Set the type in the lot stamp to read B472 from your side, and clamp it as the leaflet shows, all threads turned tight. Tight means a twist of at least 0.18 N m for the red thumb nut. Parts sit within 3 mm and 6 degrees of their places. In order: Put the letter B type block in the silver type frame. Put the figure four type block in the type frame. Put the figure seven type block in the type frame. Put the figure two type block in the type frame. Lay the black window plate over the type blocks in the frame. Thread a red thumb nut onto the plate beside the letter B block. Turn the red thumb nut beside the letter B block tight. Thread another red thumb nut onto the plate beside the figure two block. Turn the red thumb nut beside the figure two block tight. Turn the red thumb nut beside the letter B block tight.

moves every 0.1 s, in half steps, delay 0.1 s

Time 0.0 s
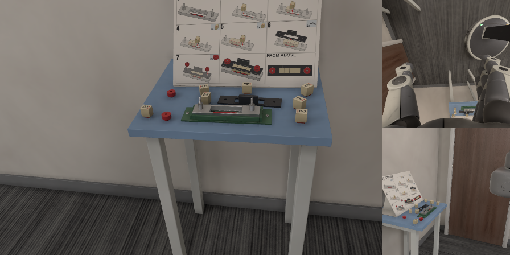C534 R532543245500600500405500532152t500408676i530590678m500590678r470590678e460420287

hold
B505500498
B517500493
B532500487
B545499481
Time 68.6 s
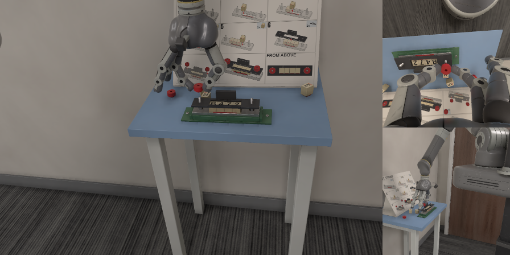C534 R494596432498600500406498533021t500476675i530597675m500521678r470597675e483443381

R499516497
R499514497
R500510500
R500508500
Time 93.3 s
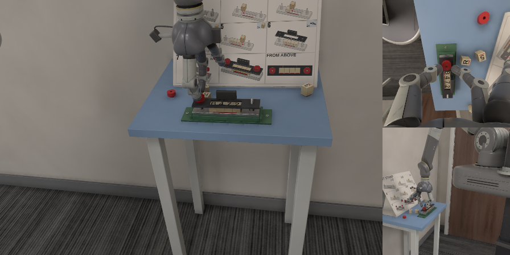C534 R494598432500600500530500595020t500479676i530626656m500523679r470626656e469440397

R498500499500390500500
R500500500500390500500
R502500501500390500500
R500500500500390500500
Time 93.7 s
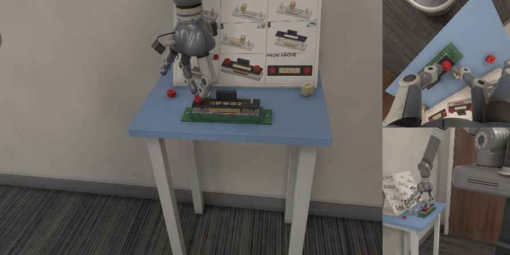C534 R494598431500600500447500585020t500479676i530626656m500523679r470626656e476441391

R500500500500390500500
R498502499500392500500
R500502500500392500500
R500504500500398500500
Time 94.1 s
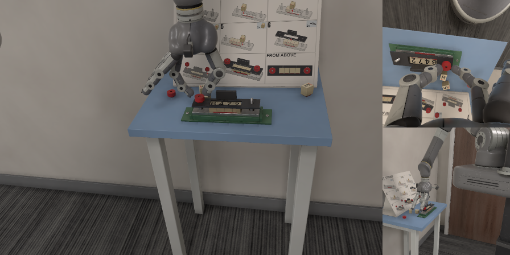C534 R494598431500600500400500506020t500479676i530626656m500523679r470626656e482443384

R500504500500436500500
R500500500500478500500
R500498500
hold
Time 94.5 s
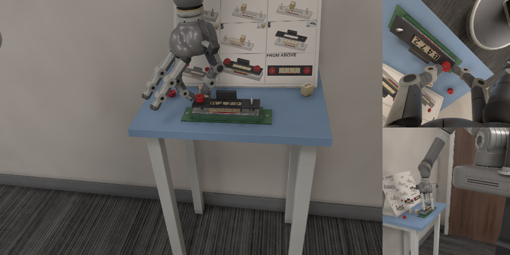C534 R494599431500600500410500456020t500479676i530626656m500523679r470626656e485445380

hold
hold
R499512502
R501520503500508500500
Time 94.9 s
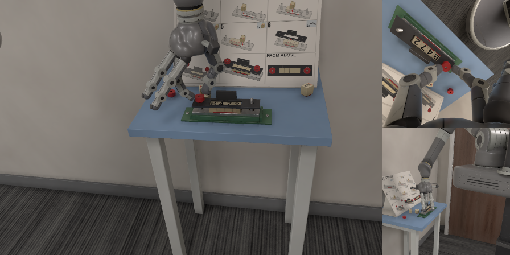C534 R494599431500600500410500457020t500479676i530626656m500523679r470626656e485445380

R501516503500546500500
R497508501500586500500t500501500
R496504498500606500500t500502500
R496502498500610500500t500504500
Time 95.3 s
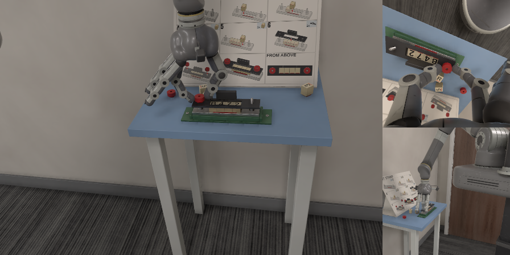C534 R494602432500600500400500500023t500478676i530626656m500524679r470626656e483446384

R498500499499612502500t500506500m500499500
R497500501499612502500t500508499
R497500501500612500500t500509498
R497500501500610500500t500509496
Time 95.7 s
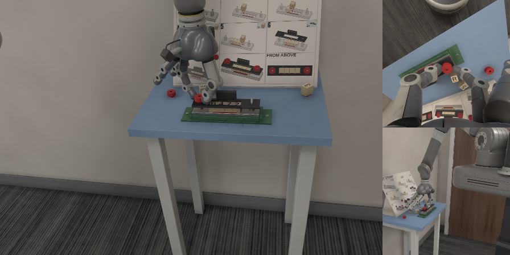C534 R494602432500600500436500576022t500479677i530626656m500524679r470626656e478444390

R496500503500610500500t500506496m500499499
R498500504500612500500t500504497
R498500504500612500500t500502497
R499500502500610500500
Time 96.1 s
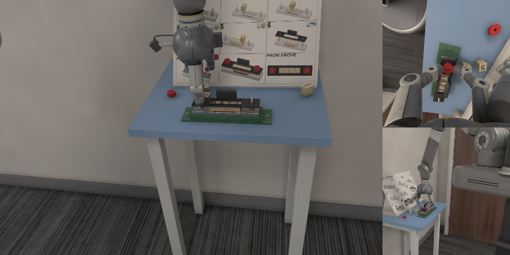C534 R494602432500600500516500599022t500481675i530626656m500526679r470626656e472443397

R500500500500610500500
R500500500500612500500
R500498500500610500500
R498500504500610500500t500501502
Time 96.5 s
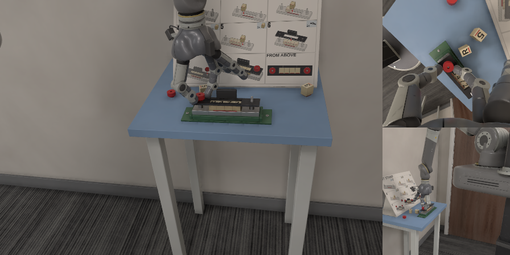C534 R494602431500600500585500552023t500479674i530626656m500526679r470626656e465443403

R501500503500610500500t500503502m500499500
R504504497500612500500
R504508493499612502500t500504501
R501506494499612502500e471512526
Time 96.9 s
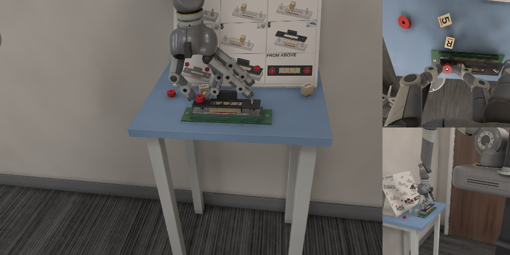C534 R494602432500600500595500470022t500479677i530626656m500525679r470626656e458443410

R501502498500612500500t500504499
R502502496498610499500t500505497
R504502497498610499500t500502497
R504502497498612499500t500501497
